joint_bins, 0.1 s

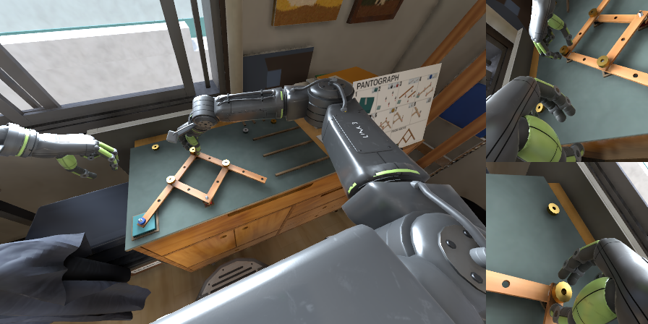R joints 91 24 -98 92 64 -54 47, 552 -5 60, 0 -1 -100, 86 51 -1, 32, tips 15 23 125, 23 70 125, 6 71 125, -10 40 66, -21 40 59. L joints 92 62 -87 95 115 -65 -41, 488 244 133, 0 0 -100, -34 94 0, 36, tips 14 -22 124, 23 -73 126, 6 -72 125, -10 -40 66, -21 -39 60. Torso joints 359. Base. Head -21 51. Camera 94 -27 502, 58 -23 -78, -36 -93 0

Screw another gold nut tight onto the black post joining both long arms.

124 129 133 119 154 134 79 86 128 128 128 128 128 128 128 128 128 128 128 128 128 128 128 128 128 128 128 128 128 128 95 128 128 128 128 128 128 128 128 128 128 128 128 128 128 128 128 128 128 128 128 128
